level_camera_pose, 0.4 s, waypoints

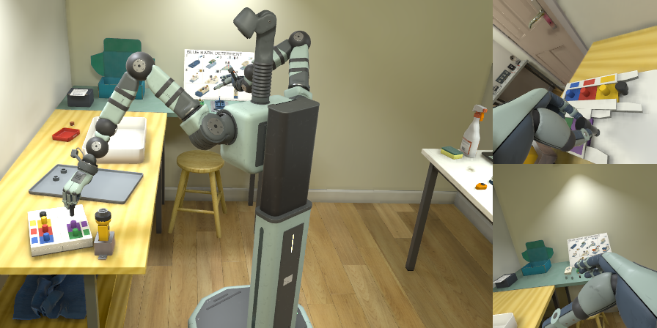R -79 599 2170, -85 42 31, 25 -20 95, 81, tips 13 -10 103, 18 89 104, 3 90 105, -11 90 102. L -505 821 1419, -14 99 6, 36 0 93, 8, tips 13 -24 104, 14 -52 105, 6 -37 53, -9 -36 47. Base. Camera 911, 3 41 91, 100 -7 0
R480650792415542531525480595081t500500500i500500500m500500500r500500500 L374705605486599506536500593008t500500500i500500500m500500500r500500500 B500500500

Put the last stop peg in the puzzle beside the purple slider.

R480650793 L374706604486599506536500593000t501483495i502516494
